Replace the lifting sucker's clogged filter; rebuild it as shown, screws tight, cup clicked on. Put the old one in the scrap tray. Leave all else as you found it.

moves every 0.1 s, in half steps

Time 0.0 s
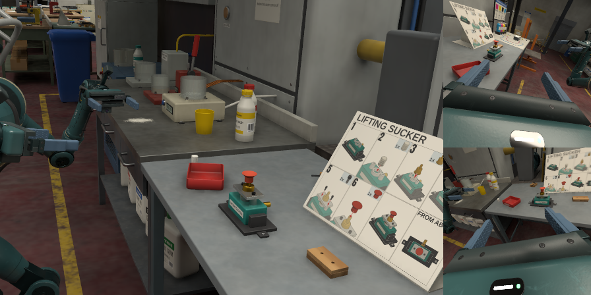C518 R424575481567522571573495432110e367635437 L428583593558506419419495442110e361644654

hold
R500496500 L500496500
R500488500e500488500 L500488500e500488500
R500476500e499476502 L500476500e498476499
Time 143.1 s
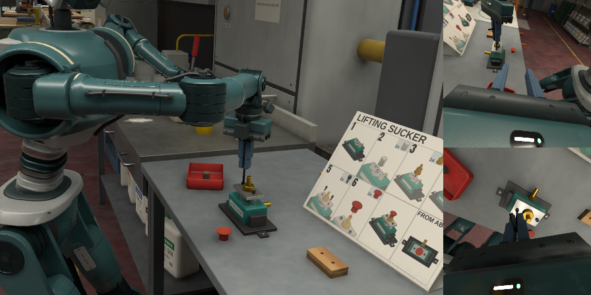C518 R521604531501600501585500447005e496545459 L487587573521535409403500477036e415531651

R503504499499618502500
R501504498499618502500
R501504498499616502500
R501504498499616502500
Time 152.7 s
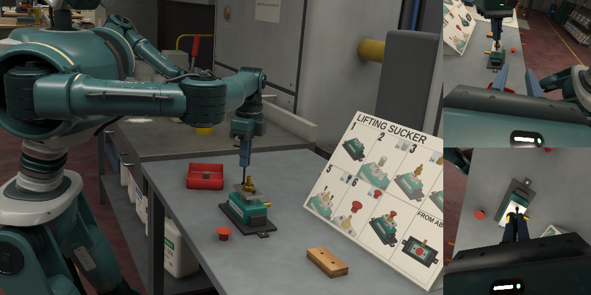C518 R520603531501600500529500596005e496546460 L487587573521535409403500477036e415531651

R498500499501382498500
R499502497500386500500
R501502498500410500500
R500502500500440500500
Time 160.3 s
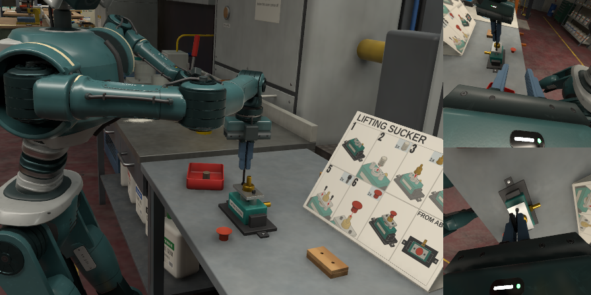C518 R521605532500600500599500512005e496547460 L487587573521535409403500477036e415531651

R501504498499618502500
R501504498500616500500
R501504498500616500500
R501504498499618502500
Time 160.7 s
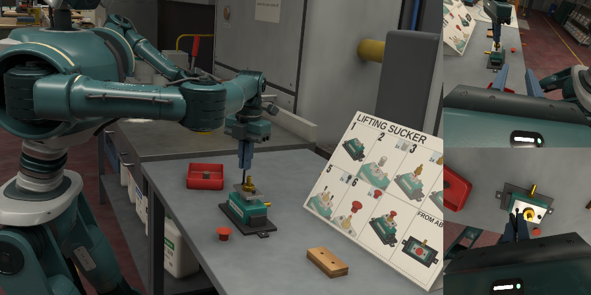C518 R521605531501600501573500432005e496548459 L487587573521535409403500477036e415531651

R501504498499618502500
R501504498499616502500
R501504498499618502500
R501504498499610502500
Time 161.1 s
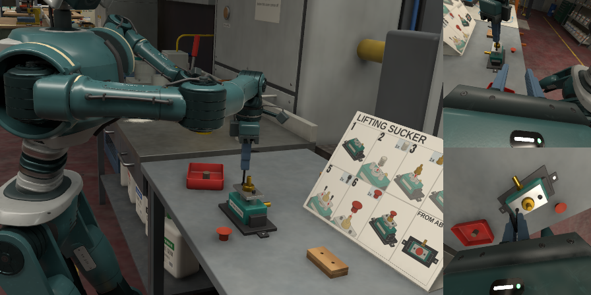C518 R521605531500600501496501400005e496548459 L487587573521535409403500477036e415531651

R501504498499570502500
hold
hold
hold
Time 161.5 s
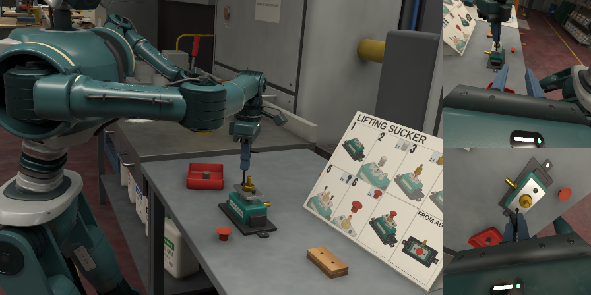C518 R521605531500600500477500403005e496548459 L487587573521535409403500477036e415531651

R501504498498530499500
R501504498498552499500
R501504498500538500500
R501504498500516500500
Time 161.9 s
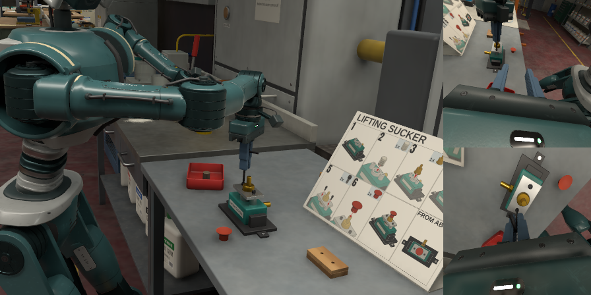C518 R521605531501600500455500411005e496548460 L487587573521535409403500477036e415531651

hold
hold
R501504498500492500500
R501500498500482500500
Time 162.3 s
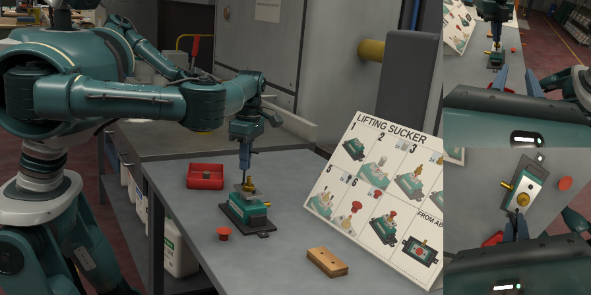C518 R521605531501600500458500409005e496548460 L487587573521535409403500477036e415531651

R501492498500484500500
R500482500500484500500
R500464500500448500500
R500454500500406500500
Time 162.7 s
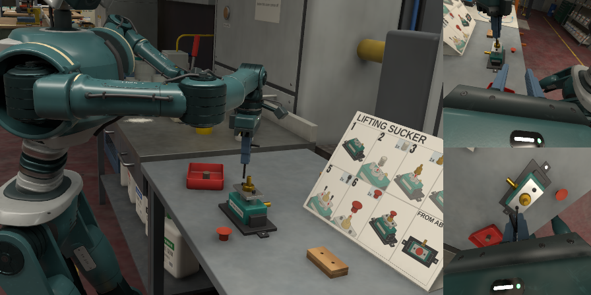C518 R521599531500600500489500401005e496546459 L487587573521535409403500477036e415531651

R501456498501388498500
R503464495501384498500
R508478484500384500500
R511490474501382498500
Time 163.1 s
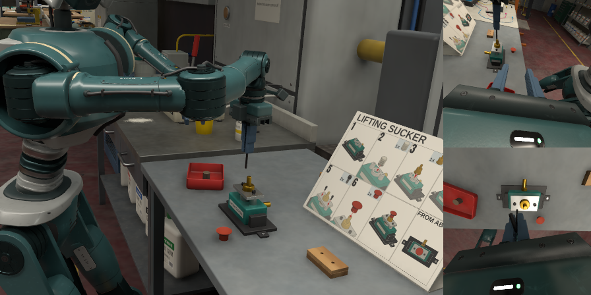C518 R522593529500600500569500428005e496542458 L487587573521535409403500477036e415531651

R515496469501382498500
R517500466499382497500
R518500464499382497500
R515500465498384499500
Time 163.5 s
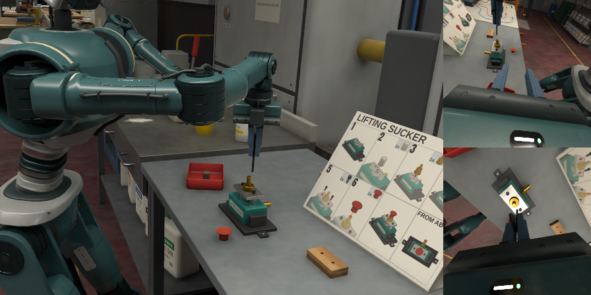C518 R526592521501600500600499508005e495542452 L487587573521535409403500477036e415531651

R512504470500382500500
R509508477500380500500
R506512487501384498500
R501516494499382497500
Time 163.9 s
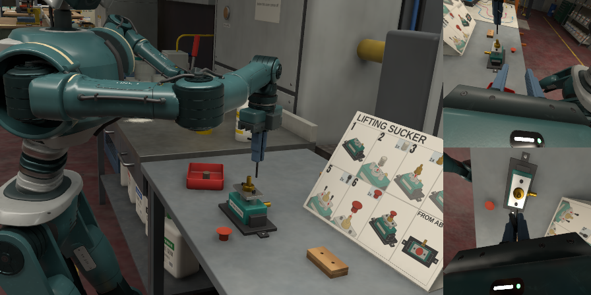C518 R527594517500600500556499583005e495544448 L487587573521535409403500477036e415531651

R501516498499384497500
R501512498498390499500
R500506500500432500500
R500502500500476500500
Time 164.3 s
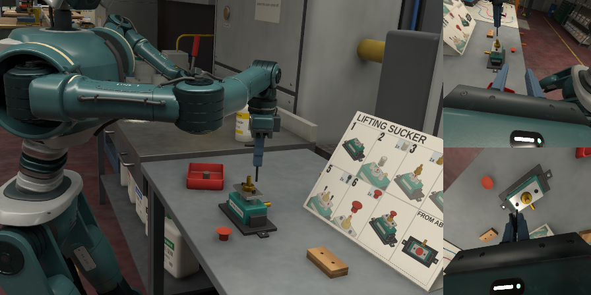C518 R527597517501600500495500600005e495545448 L487587573521535409403500477036e415531651

R500500500
hold
hold
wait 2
R497506501500470500500
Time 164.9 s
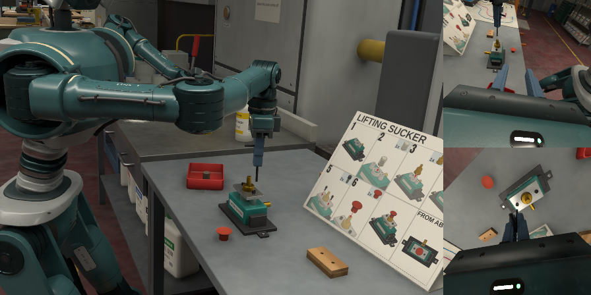C518 R527597517501600500493500600005e495545448 L487587573521535409403500477036e415531651

R497512501502442501500
R498516499500432500500
R498516499500430500500
R497516501500430500500
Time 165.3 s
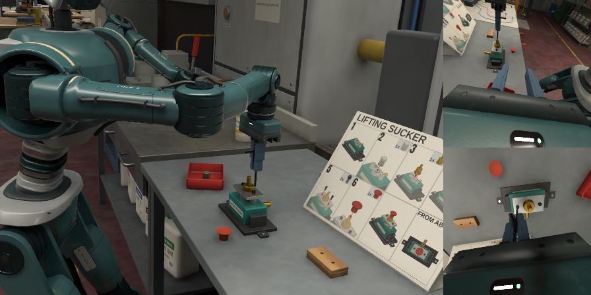C518 R527600517500600500444500583005e495547448 L487587573521535409403500477036e415531651

R497514501501436498500
R497514501501460498500
R498512499
R500512500500498500500
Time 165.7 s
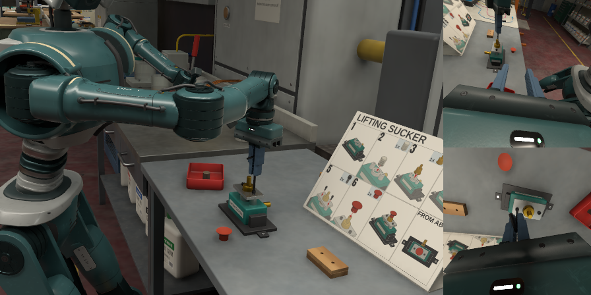C518 R526603517500600500426500567005e494548448 L487587573521535409403500477036e415531651

R500510500
R500506500500504500500
R500506500499510502500
R500502500499518502500
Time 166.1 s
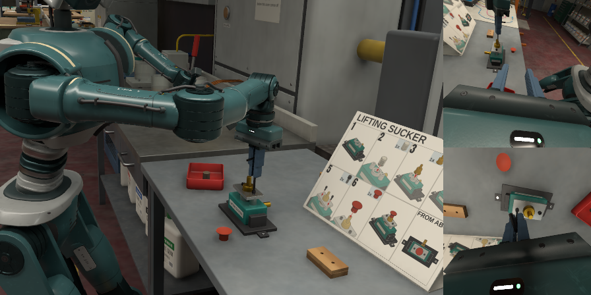C518 R526604517500600500429500570005e495549448 L487587573521535409403500477036e415531651

R500504500500530500500
R500504500500562500500
R500504500499596502500
R500504500499612502500
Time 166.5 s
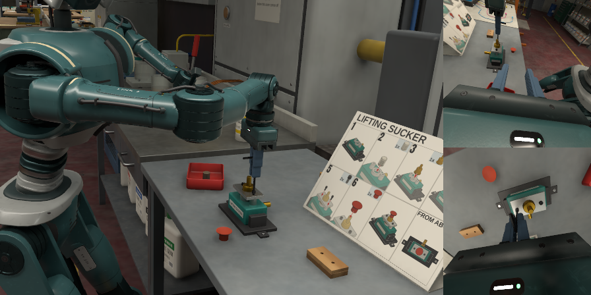C518 R526604517500600500475500597005e495549448 L487587573521535409403500477036e415531651

R500504500499614502500
R500504500499614502500
R500504500499614502500
R500504500499614502500
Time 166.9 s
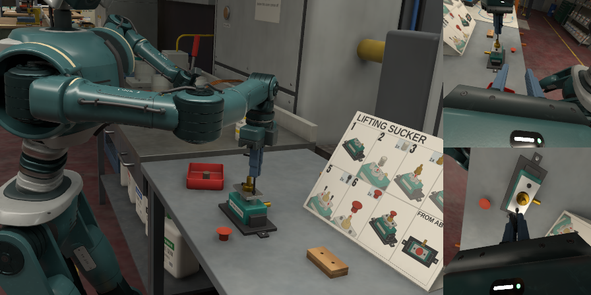C518 R526604517500600500557500582005e495550448 L487587573521535409403500477036e415531651

R500504500499614502500
R500504500499614502500
R502504501499614502500
R502504501499614502500
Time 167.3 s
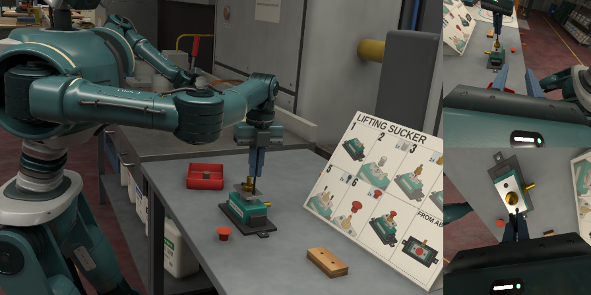C518 R526604517500600500597500523005e495550448 L487587573521535409403500477036e415531651

R500504500499616502500
R500504500499614502500
R501504498499612502500
R501504498499616502500
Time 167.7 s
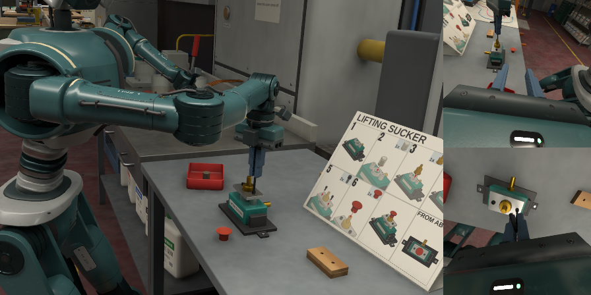C518 R527604517500600500574500433005e495551449 L487587573521535409403500477036e415531651

R501504498499614502500
R501504498499614502500
R501504498499616502500
R501504498499616502500
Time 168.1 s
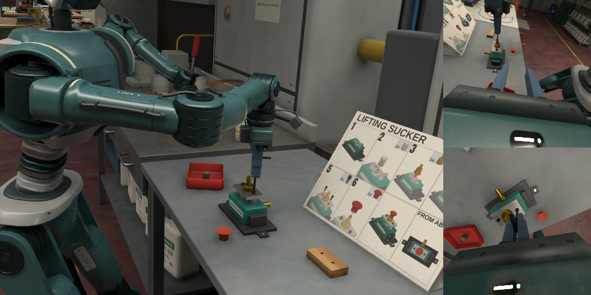C518 R527604517500600500498500400005e494552448 L487587573521535409403500477036e415531651

R501504498499616502500
R501504498499614502500
R499504497499614502500
R498504499499612502500
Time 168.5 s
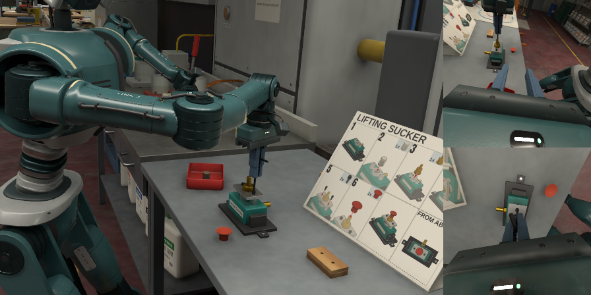C518 R527604517500600501423500436005e494553448 L487587573521535409403500477036e415531651

R498504499499614502500
R498504499499614502500
R498504499499606502500
R500504500499568502500
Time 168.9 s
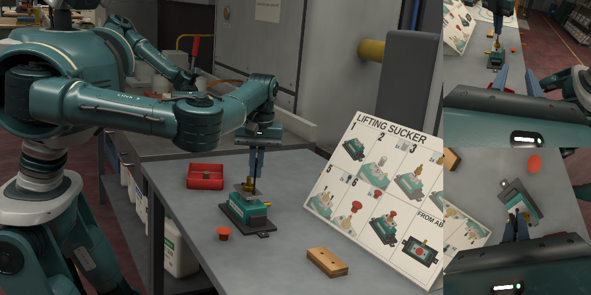C518 R526604517500600501400500508005e494554448 L487587573521535409403500477036e415531651

hold
hold
R501504498500502500500
hold
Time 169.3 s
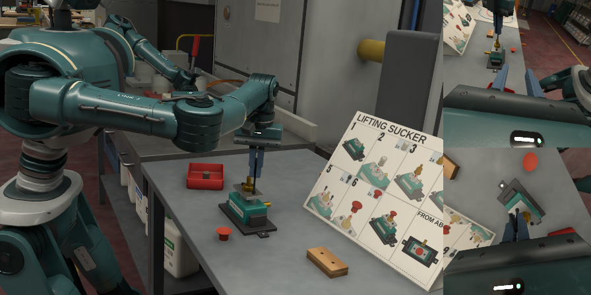C518 R526604517500600501401500513005e494554448 L487587573521535409403500477036e415531651

hold
R501496498500484500500
R501488498500462500500
R500486500498428499500
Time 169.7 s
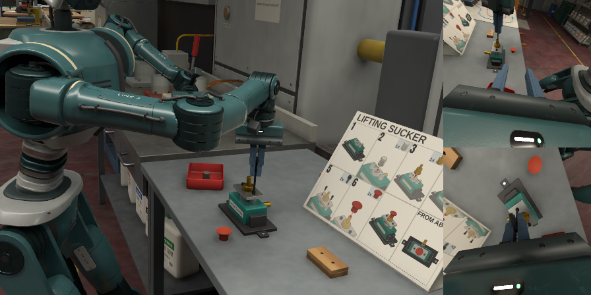C518 R527602517500600501400500492005e494553448 L487587573521535409403500477036e415531651

R500494500499398497500
R502500501501386498500
R502500501500382500500
R501500503501380498500
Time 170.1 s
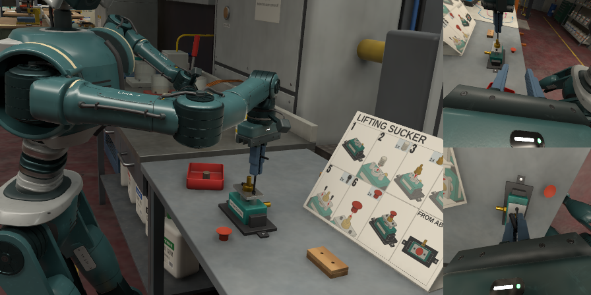C518 R527602517500600500441500419005e494552448 L487587573521535409403500477036e415531651

R501500503501380498500
R500500500501382498500
R500500500501382498500
R500500500501380498500
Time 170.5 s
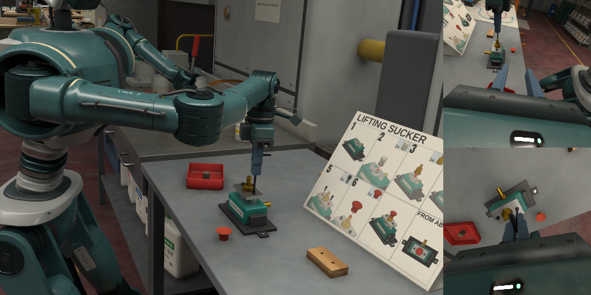C518 R527602517500600500527500404005e495551448 L487587573521535409403500477036e415531651

R499500502501382498500
R499500502501382498500
R499500502501380498500
R499500502501382498500
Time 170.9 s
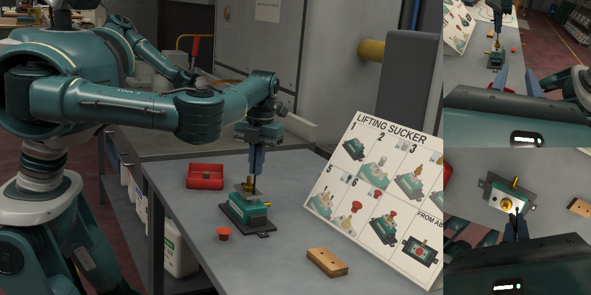C518 R527602517500600500592500462005e495550448 L487587573521535409403500477036e415531651

R500500500500382500500
R500500500500382500500
R500500500501382498500
R498500499501380498500
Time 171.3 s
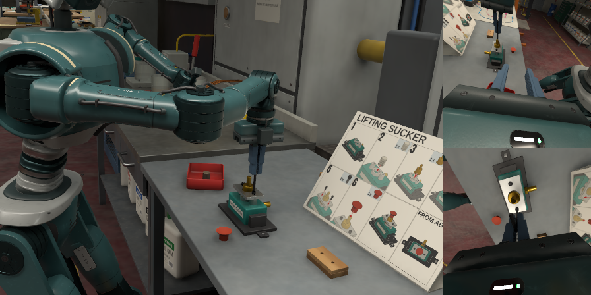C518 R526602518500600500588500548005e495549449 L487587573521535409403500477036e415531651

R498500499501382498500
R498500499501380498500
R498500499501380498500
R501500498501382498500
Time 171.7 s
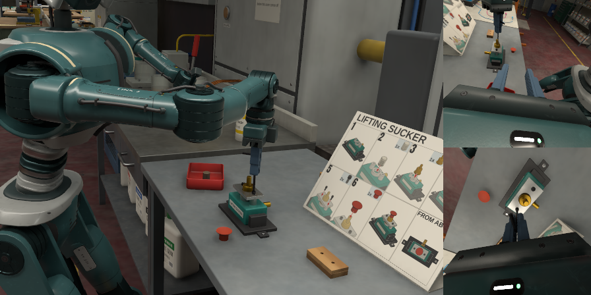C518 R526602517500600501517499599005e495549448 L487587573521535409403500477036e415531651

R501500498501388498500
R501500498500410500500
R500502500498440499500
R499508502498470499500
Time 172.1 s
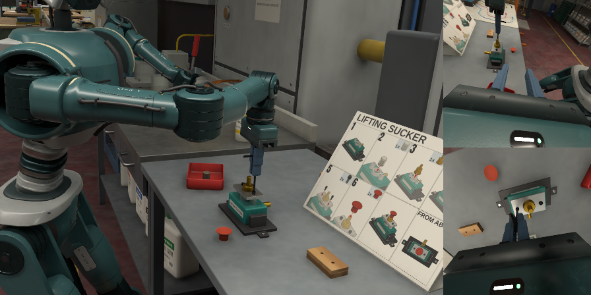C518 R526603517500600500459500591005e495549448 L487587573521535409403500477036e415531651

R500512500
R500510500
R500504500500508500500
R500502500500550500500
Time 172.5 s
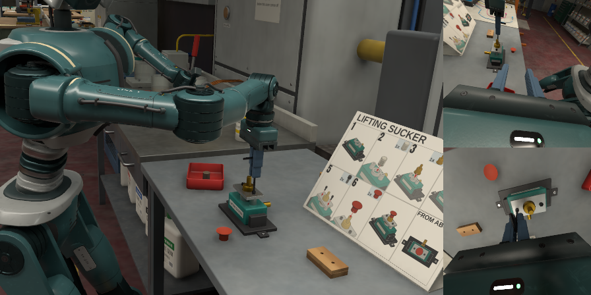C518 R526604517500600500464500593005e495549448 L487587573521535409403500477036e415531651

R500502500500594500500
R500502500501614503500
R500502500501616503500
R500504500499614502500
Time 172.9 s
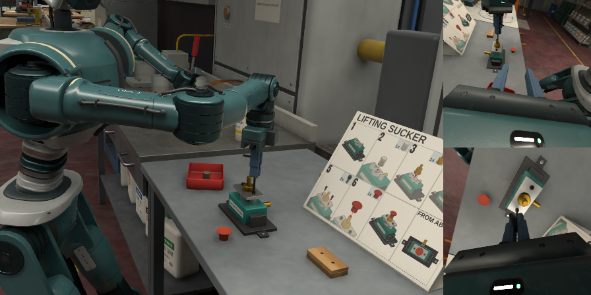C518 R526604517500600501546500589005e495550448 L487587573521535409403500477036e415531651

R500504500499614502500
R500504500499616502500
R502504501499616502500
R502504501499616502500
